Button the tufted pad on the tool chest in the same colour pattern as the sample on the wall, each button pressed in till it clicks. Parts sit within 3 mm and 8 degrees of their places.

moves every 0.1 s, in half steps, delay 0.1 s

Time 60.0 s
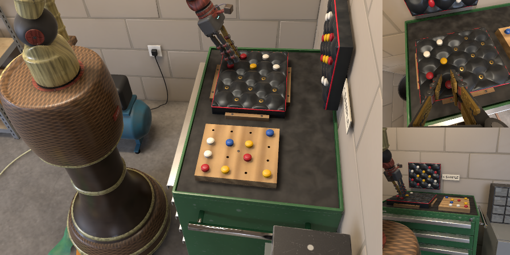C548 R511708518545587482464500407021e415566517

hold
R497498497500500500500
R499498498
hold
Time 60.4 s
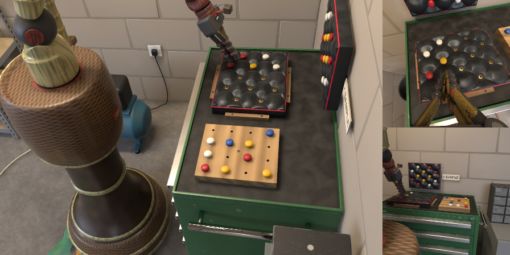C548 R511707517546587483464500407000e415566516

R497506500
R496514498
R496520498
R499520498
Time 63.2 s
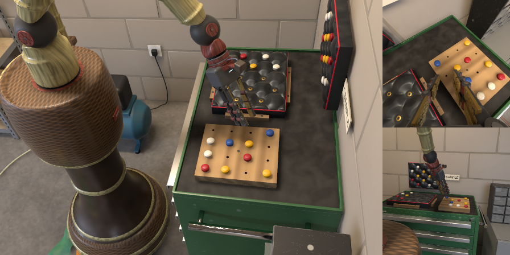C548 R514706440535587465429501430036e422569485

R501506446499510498500
R499502472499506498500
hold
hold
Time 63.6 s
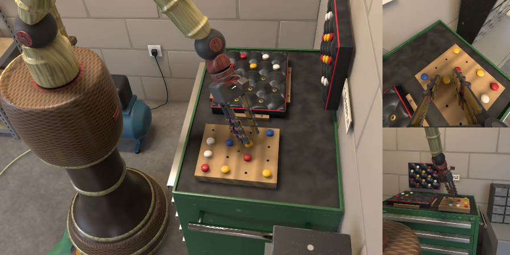C548 R515708428532587462424500436036e425572479

hold
hold
hold
R498498501
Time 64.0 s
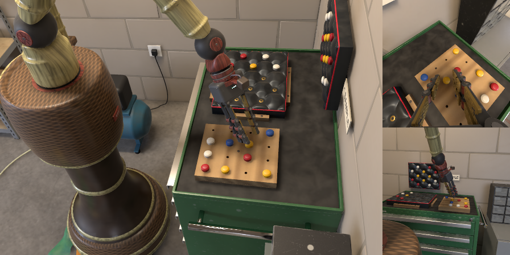C548 R515708428532586462423500436036e425572480

hold
hold
R497496503
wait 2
R497512500
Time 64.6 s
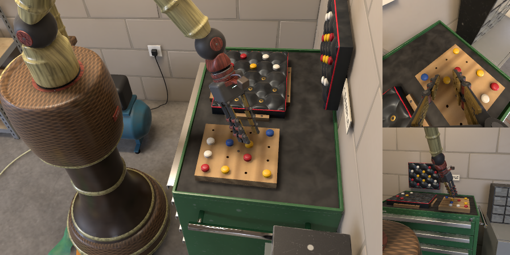C548 R515708428532586462423500436036e425572480

R497526500
R496532501
R498524501500500500500
R498516501
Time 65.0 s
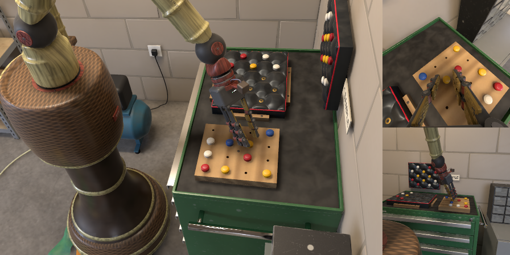C548 R515713428532587462423500436036e427575479

R496510501
R496504501500500500500
R497504500500500500464
hold
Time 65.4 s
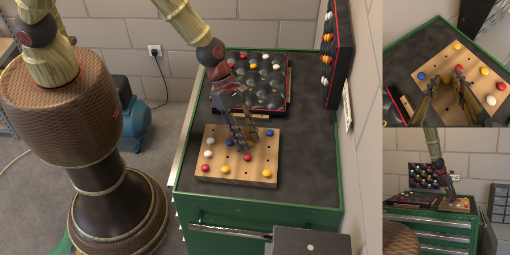C548 R515715428532586461423500436036e428576479

hold
hold
R500502503
hold
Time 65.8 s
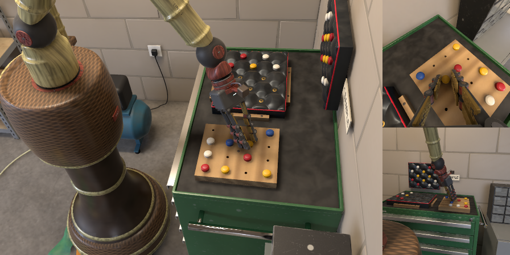C548 R514715428531587461423499436024e428577479

hold
hold
R498496501
R498484501
